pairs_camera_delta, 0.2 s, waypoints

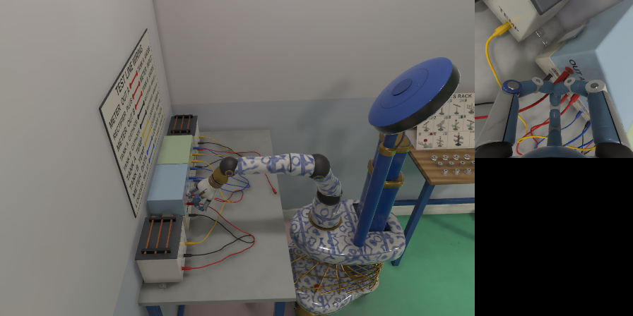R -172 187 1373, -57 62 54, -35 -78 52, 0, tips 0 -8 133, 6 3 130, -7 7 134. Base. Camera 1134, -3 -78 -63

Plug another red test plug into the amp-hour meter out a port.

position x=-7 y=+0 z=+0 rotation rx=+0.3 ry=-1.5 rz=+1.9 thumb thumb_x=+0 thumb_y=+11 thumb_z=-8 index index_x=-10 index_y=-5 index_z=-8 middle middle_x=+15 middle_y=-12 middle_z=-14 | base forward=+0 left=+0 turn_left=+0.0
